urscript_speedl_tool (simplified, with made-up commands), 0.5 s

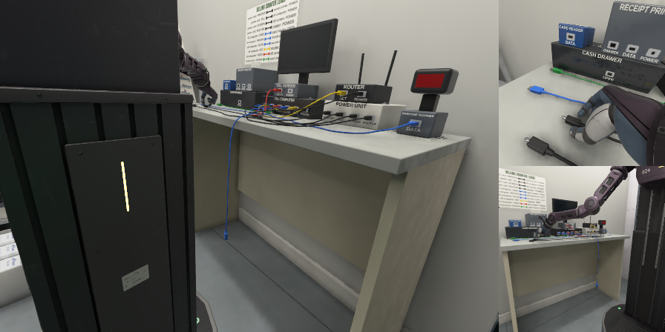R -211 72 1190, -31 85 43, 81 0 59, 11, tips 12 23 104, 13 56 105, 5 36 62, -8 34 55, -18 33 50. Base. Camera 939, 2 31 95, 100 -6 0

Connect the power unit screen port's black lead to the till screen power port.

speedl(in_tool([-0.002, -0.001, 0.007, 0.00, 0.00, 0.00]), a=5)
rq_move(232)
set_thumb([0.000, 0.008, 0.000])
set_index([0.001, -0.011, 0.000])
set_middle([0.000, 0.000, 0.000])
set_ring([0.000, 0.000, 0.000])
set_little([0.000, 0.000, 0.000])
set_base([0.000, 0.000, 0.000])
